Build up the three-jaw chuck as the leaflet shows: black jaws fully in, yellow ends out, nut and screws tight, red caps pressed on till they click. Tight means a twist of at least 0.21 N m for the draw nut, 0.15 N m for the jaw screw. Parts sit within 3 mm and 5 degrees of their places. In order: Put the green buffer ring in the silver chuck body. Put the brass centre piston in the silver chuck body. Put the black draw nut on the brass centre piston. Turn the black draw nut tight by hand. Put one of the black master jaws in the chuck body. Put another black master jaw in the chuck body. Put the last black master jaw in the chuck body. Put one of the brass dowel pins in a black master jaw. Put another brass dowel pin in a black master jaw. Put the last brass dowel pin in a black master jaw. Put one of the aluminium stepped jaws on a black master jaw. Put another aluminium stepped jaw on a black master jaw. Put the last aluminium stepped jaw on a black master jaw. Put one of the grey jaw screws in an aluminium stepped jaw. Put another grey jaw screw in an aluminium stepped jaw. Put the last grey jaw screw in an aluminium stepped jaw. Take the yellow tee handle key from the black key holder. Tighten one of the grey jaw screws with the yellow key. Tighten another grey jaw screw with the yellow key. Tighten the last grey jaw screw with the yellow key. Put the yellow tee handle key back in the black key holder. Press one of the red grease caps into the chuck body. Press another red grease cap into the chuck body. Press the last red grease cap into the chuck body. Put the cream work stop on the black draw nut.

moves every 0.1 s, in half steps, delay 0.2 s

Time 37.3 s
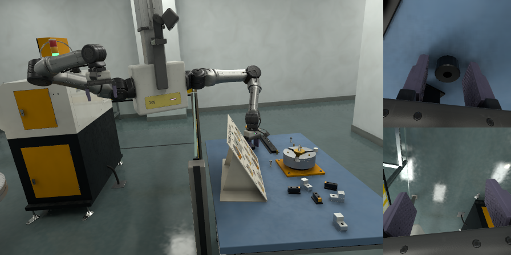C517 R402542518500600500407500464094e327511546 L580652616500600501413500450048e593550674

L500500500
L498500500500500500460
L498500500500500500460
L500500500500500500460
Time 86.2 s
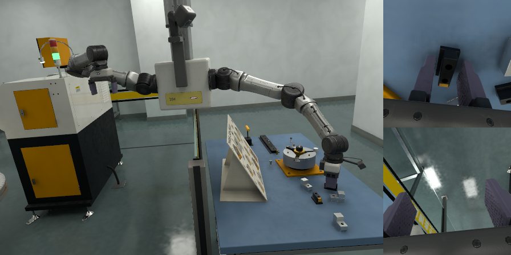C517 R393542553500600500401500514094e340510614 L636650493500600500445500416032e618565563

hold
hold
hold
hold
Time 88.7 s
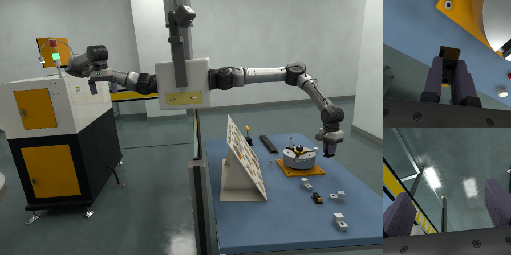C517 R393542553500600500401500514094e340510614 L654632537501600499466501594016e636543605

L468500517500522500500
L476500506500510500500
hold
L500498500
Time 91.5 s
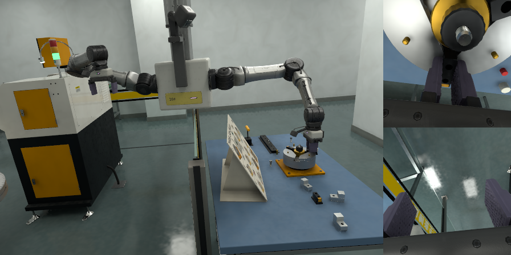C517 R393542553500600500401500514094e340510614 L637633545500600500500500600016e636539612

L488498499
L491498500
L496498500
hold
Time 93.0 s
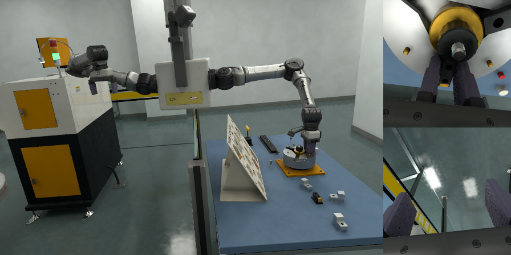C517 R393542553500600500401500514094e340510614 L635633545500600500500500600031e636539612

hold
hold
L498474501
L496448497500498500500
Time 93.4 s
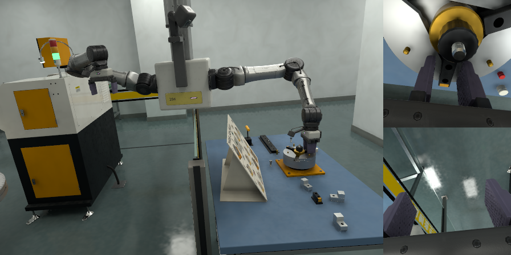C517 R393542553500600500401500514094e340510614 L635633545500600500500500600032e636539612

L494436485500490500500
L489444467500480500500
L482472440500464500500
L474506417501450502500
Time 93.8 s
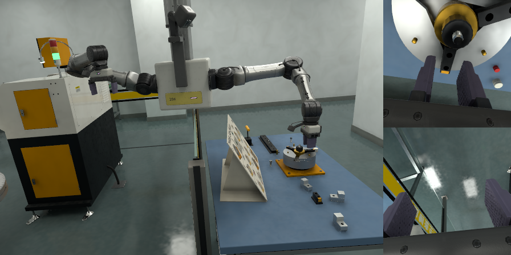C517 R393542553500600500401500514094e340510614 L634622543501600500495500600032e636537615

L468528401501442502500
L466532393500436500500
L465534392499434498500
L466534389499434498500
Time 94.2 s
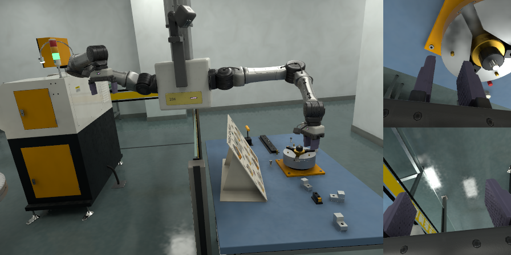C517 R393542553500600500401500514094e340510614 L629623528500600500465500594032e636543602

L466534389500432500500
L464534390500432500500e453540394
L465534392499434498500
L468530392497436499500
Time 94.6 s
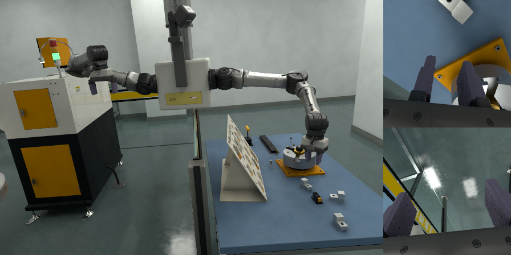C517 R393542553500600500401500514094e340510614 L622630505500600501425499566032e630554580

L470530405497442499500
L475528423499452498500
L485530451499470498500
L495534478500486500500
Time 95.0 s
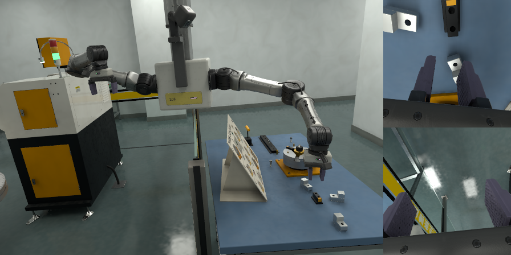C517 R393541553500600500401500514094e340510614 L615637483500600500403500525032e617562559

L502524495
hold
hold
hold
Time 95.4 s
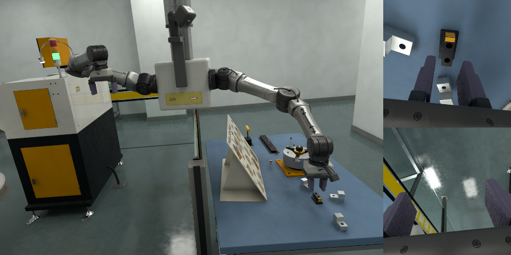C517 R393542553500600500401500514094e340510614 L613643476500600501401500510032e609567552

hold
hold
L500514491500492500500
L499528485500484500500
L497536486500486500500
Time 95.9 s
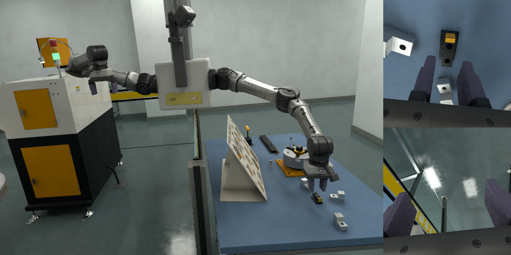C517 R393542553500600500401500514094e340510614 L613643476500600500401500510032e609567552

L499532494
L501520497499498498500
hold
L500500500
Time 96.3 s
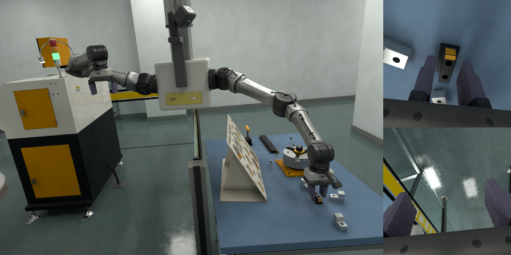C517 R393541553500600500401500514094e340510614 L612649474500600501400500502032e603571548

hold
hold
L500500500500500500468
hold
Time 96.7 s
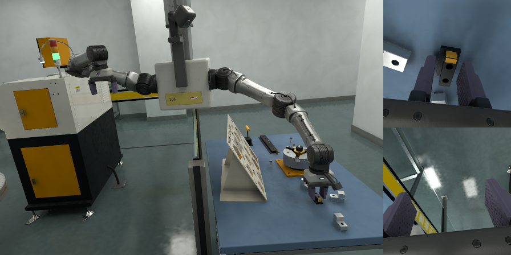C517 R393542553500600500401500514094e340510614 L613650474500600500400500502032e603572548

hold
hold
hold
hold
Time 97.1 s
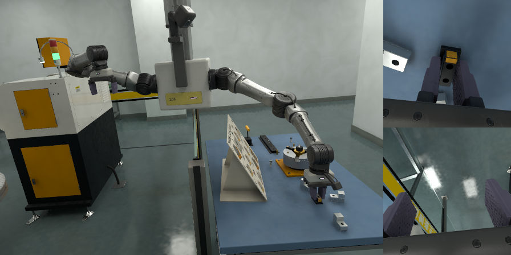C517 R393542553500600500401500514094e340510614 L613650474500600500400500502016e603572548

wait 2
L500474500
L500448500
L501424506500502500500
L499418519501506502500e546448532
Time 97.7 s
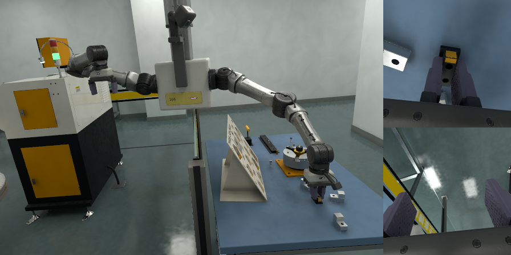C517 R393541553500600500401500514094e340510614 L612647474501600500400501502016e606569549

L495432546501514502500
L493458572500522500500
L491484595500530500500
L487498609501534502500
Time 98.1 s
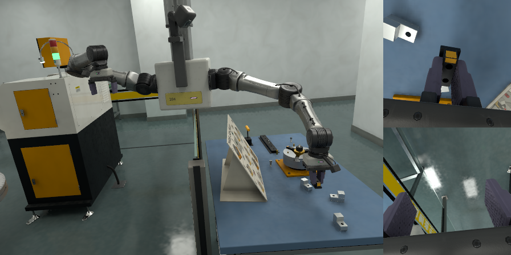C517 R393541553500600500401500514094e340510614 L612633478500600500400500507016e614561556

L486506614503536501500
L488508615503536501500
L489508608501534502500
L491506595501530502500
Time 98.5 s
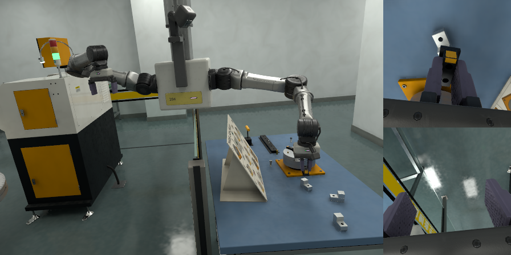C517 R393542553500600500401500514094e340510614 L609632503501600500406501533016e629554578

L503502573501520502500
L512502553
L510500528500504500500
hold
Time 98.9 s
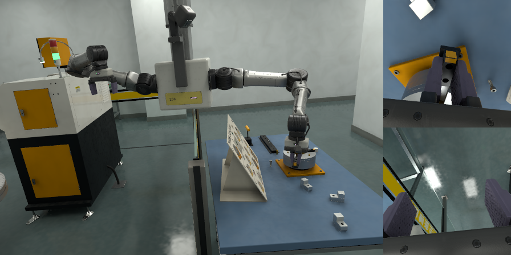C517 R393542553500600500401500514094e340510614 L609632521500600500413500549016e633549591

hold
hold
hold
hold
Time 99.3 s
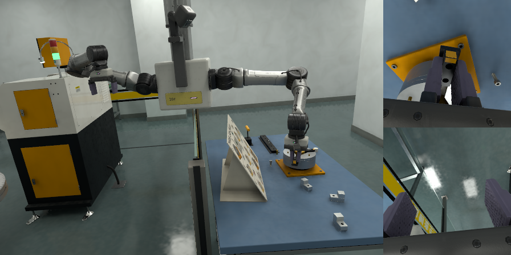C517 R393541553500600500401500514094e340510614 L609633523500600500414500550016e634549592

L503500501
hold
L505498504
L506498506
L506498511
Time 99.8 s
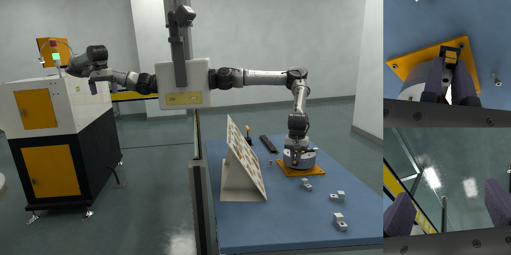C517 R393542553500600500401500514094e340510614 L610633523500600500414500550016e634549592

L506500511
L507500512502498499500
L507498510
L507498510
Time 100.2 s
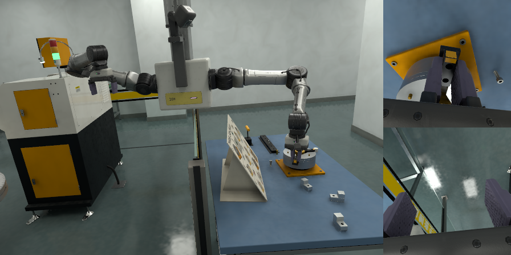C517 R393542553500600500401500514094e340510614 L611633526500600500413500550016e634548594

L506500511
L506500511
L506498511
L506498511
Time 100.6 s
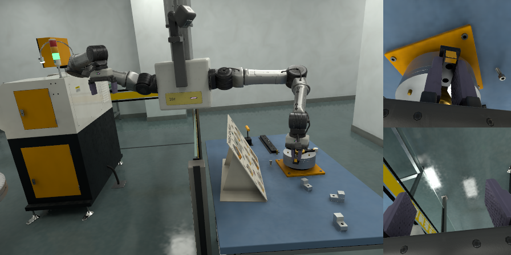C517 R393542553500600500401500514094e340510614 L612633527500600500413500550016e635547595

L507500510
L507500510
L506498511
L506498511
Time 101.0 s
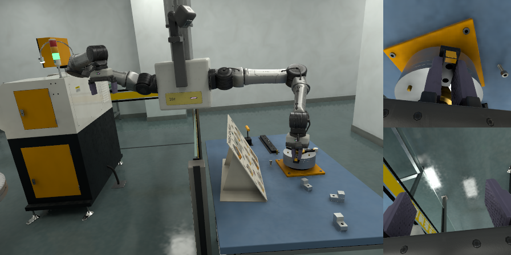C517 R393542553500600500401500514094e340510614 L614633530500600500413500550016e635546597

L507500510
L507500510
L506498511
L506498511
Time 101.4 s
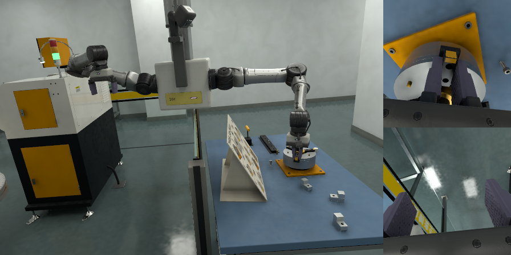C517 R393542553500600500401500514094e340510614 L615633532500600500413500550016e635545599

L506500511
L505500509
L505498509
L506498506
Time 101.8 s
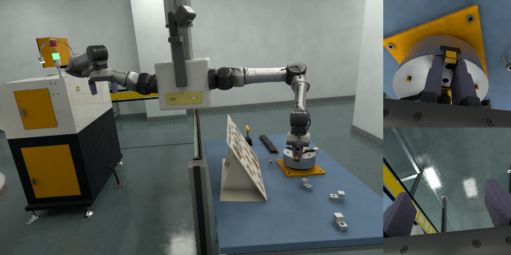C517 R393542553500600500401500514094e340510614 L616633534500600500413500550016e636544601

hold
hold
L501500502500500500510
L501500502500500500508
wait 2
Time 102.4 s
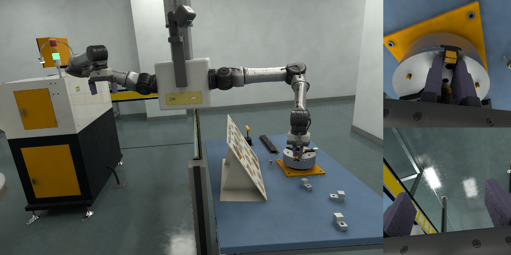C517 R393541553500600500401500514094e340510614 L617633535500600500413500550016e636543602

hold
hold
hold
hold
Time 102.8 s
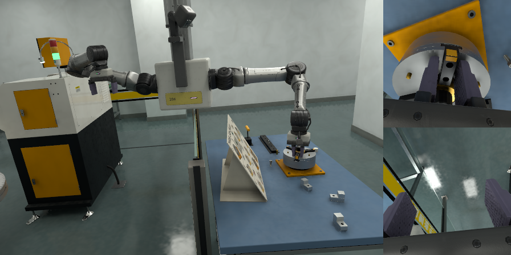C517 R393542553500600500401500514094e340510614 L617633535500600500413500550024e636543602

L500474500
L501446502500502500500
L500430513500514500500e504484538
L499434528500530500500
L498458544500550500500
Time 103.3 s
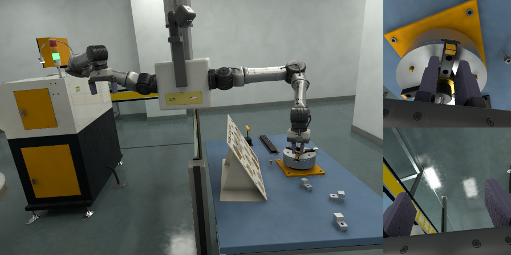C517 R393542553500600500401500514094e340510614 L617625535500600500414500551024e636541607

L498484556500564500500
L497498563500574500500
L497500567500578500500
L496502570502578499500e494476557
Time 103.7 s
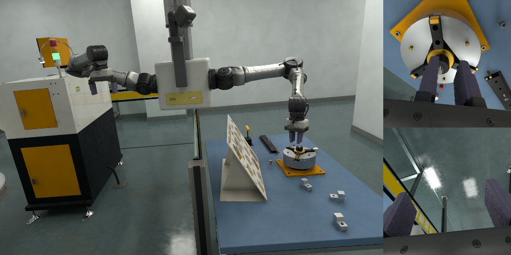C517 R393542553500600500401500514094e340510614 L617618544500600500435500576024e636537615

L496502570502578499500
L497500567500578500500
L497504567501578502500
L499526566501576502500e490478537
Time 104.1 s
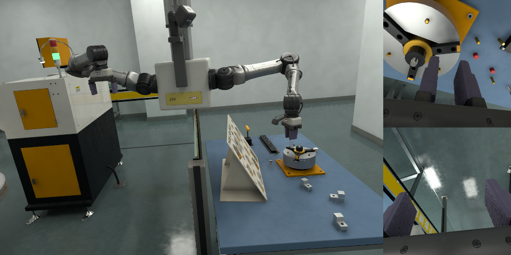C517 R393542553500600500401500514094e340510614 L616618558501600500486500599024e635531626

L498554560500568500500
L496584540500546500500
L498600522500526500500
L499588507500510500500
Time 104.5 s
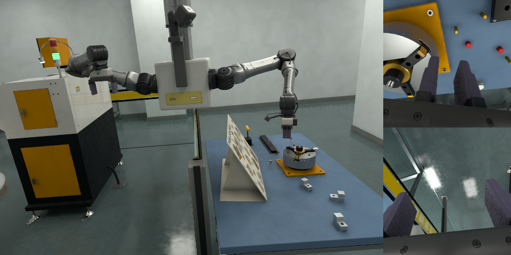C517 R393542553500600500401500514094e340510614 L615624572500600500539500592024e633526633

L499564503e509534461
L500534500
hold
hold
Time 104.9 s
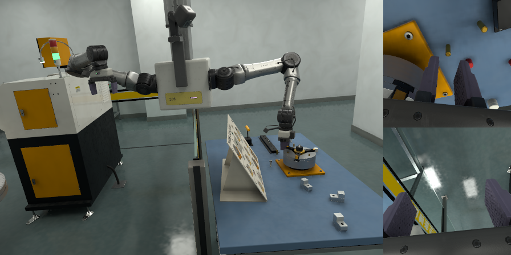C517 R393541553500600500401500514094e340510614 L615643575500600500550500587024e636534622

hold
hold
L489514508
L478526514
L480534513
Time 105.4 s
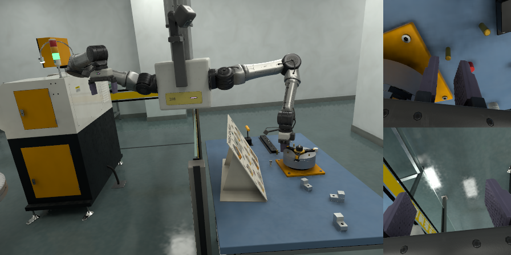C517 R393542553500600500401500514094e340510614 L615643575500600500550500587024e636534622

L490534507
L498522501
L500508500
hold
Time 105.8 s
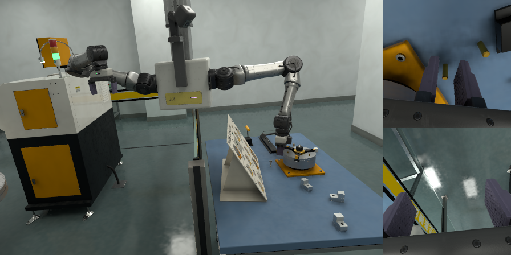C517 R393542553500600500401500514094e340510614 L612650577500600500550500587024e636537617

hold
L500500500500500500476
hold
hold
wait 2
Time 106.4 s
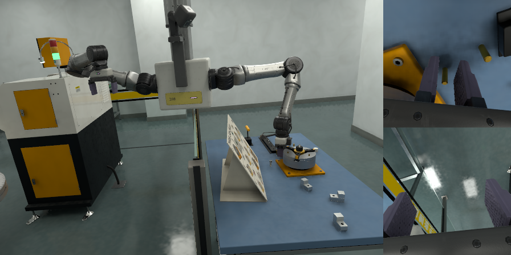C517 R393542553500600500401500514094e340510614 L612651577500600500550500587019e636537617

hold
hold
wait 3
L500470500
L501440497
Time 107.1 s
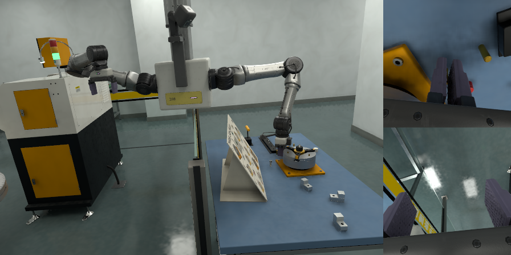C517 R393542553500600500401500514094e340510614 L612651577500600500550500587007e636537617

L502416499e491456564
L501404497e485456567
L502404487e485458558
L504414473e488472538
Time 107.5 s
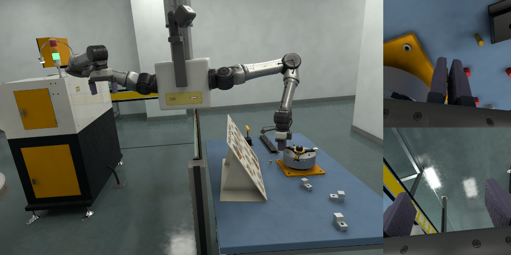C517 R393542553500600500401500514094e340510614 L612640577500600500550500587007e635532625

L509436448e498496505
L512460428e507516471
L513484418e513526448
L512500424e513528448
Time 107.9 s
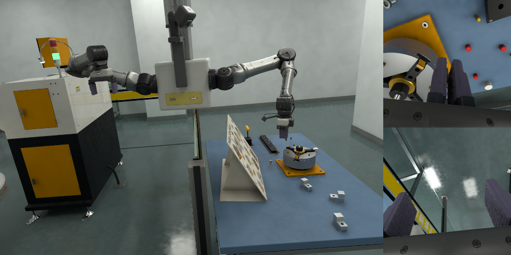C517 R393542553500600500401500514094e340510614 L613622571500600500550500587007e633526633

L507518449e510526459
L503528476
L502522492
hold
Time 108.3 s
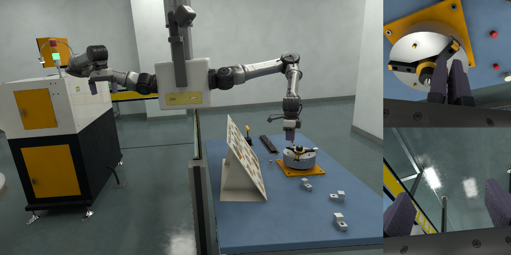C517 R393542553500600500401500514094e340510614 L615621556500600500550500587007e636532622

hold
hold
hold
L498504501
L498508501
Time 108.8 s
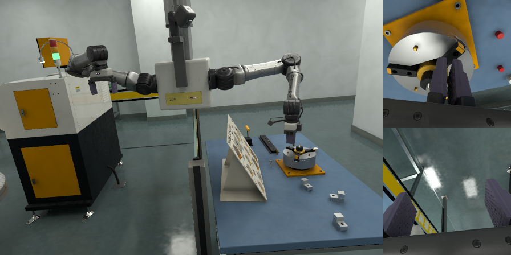C517 R393542553500600500401500514094e340510614 L615624555500600500550500587007e636533620

L500510500
L500510500
L500510500
L500508500
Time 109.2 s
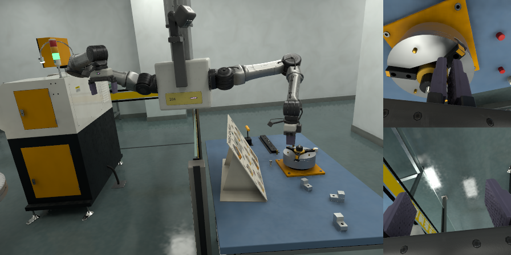C517 R393542553500600500401500514094e340510614 L615626555500600500550500587007e636533620

L500506500
L500504500
L500508500
L500512500
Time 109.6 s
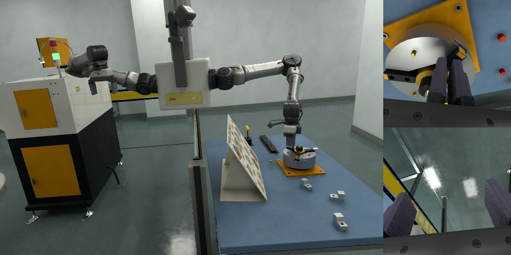C517 R393542553500600500401500514094e340510614 L615627555500600500550500587007e636534619

L500512500
L500512500
L500510500
L500506500
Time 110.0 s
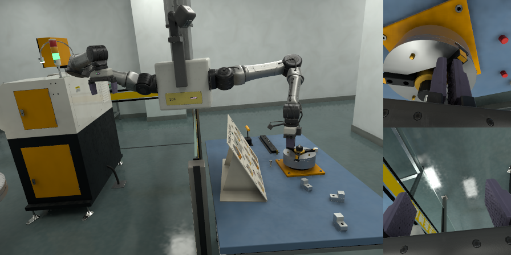C517 R393542553500600500401500514094e340510614 L615629555500600500550500587007e636535618

hold
hold
L500500500500500500517
hold
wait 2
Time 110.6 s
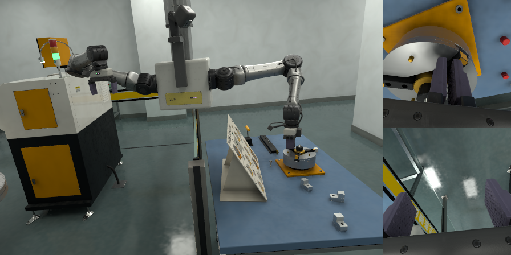C517 R393542553500600500401500514094e340510614 L615631555500600500550500587007e636535617

hold
hold
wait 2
L501476502
L503456505
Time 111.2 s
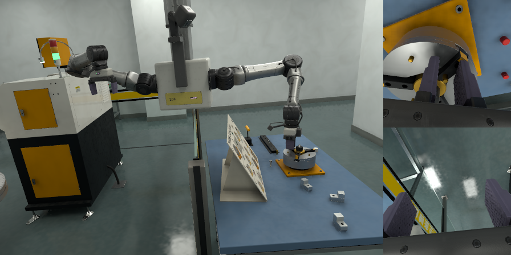C517 R393542553500600500401500514094e340510614 L615631555500600500550500587024e636535617

L511460521
L519480540
L530506561e491478552
L538526577
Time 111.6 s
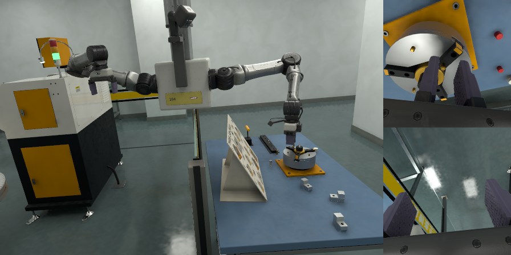C517 R393542553500600500401500514094e340510614 L617624558500600500550500587024e635530624

L546538591
L550542598
L552544602e487480536
L550544603e488488538
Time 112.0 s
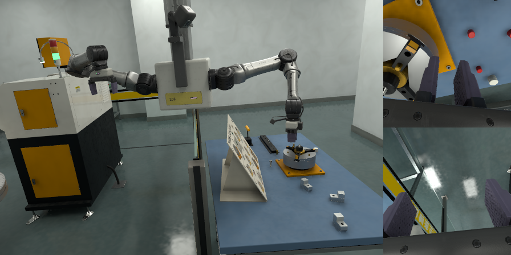C517 R393542553500600500401500514094e340510614 L624628572500600500550500587024e633526632

L549544601e491492530
L549542596e493496522
L539532579
L527522556
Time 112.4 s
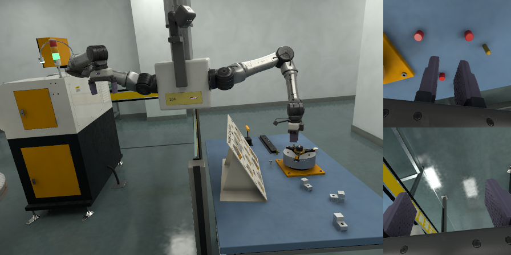C517 R393541553500600500401500514094e340510614 L635638594500600500550500587024e631523639

L515512528
hold
L500500500
hold
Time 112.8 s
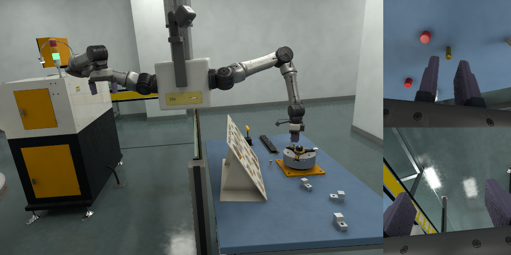C517 R393542553500600500401500514094e340510614 L641643607500600500550500587024e630523641

L498502501
L488512507
L476524510
L478534509
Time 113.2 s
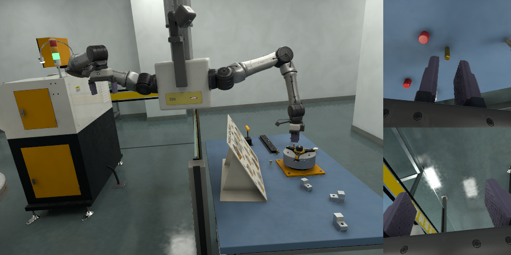C517 R393542553500600500401500514094e340510614 L641643607500600500550500587024e631523641

L487536505500502500500e509528486
L496522502e505520493
Le501508502
hold
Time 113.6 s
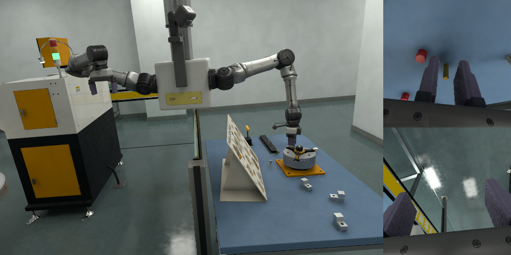C517 R393542553500600500401500514094e340510614 L637649608500600500550500586024e632527638

hold
L500500500500500500476
hold
hold
hold
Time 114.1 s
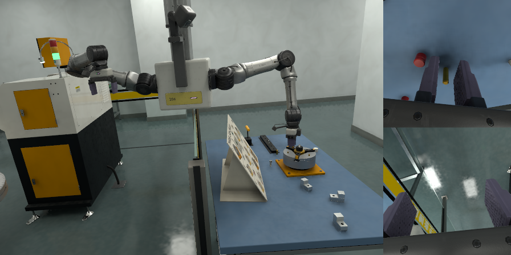C517 R393542553500600500401500514094e340510614 L637650609500600500551500586024e632528638

hold
hold
hold
hold
